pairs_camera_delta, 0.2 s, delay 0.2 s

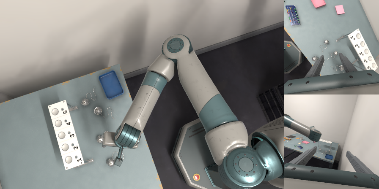R 263 -430 938, -81 57 15, -54 -82 19, 128. L -122 216 1104, -29 31 91, -95 -15 -25, 66. Camera 1349, 0 -21 -98

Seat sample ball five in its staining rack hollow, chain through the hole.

R: position x=+0 y=+0 z=+0 | L: position x=-10 y=+61 z=+101 rotation rx=-18.7 ry=+4.4 rz=+7.4 grip=-8
